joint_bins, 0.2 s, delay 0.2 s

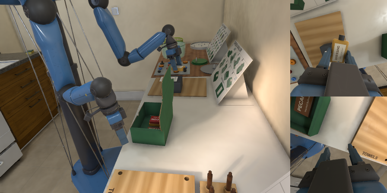R joints 23 -5 120 5 -106 -63, 401 -332 922, 18 2 -98, 66 -74 10, 60. L joints 13 10 114 4 -113 -29, 499 293 984, 21 -3 -98, -31 -95 -4, 47. Torso joints 742. Base. Camera 753 -875 1426, -35 81 -47, 94 33 -11

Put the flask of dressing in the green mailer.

128 128 128 128 128 128 163 98 118 140 121 126 165 106 128 128 128 128
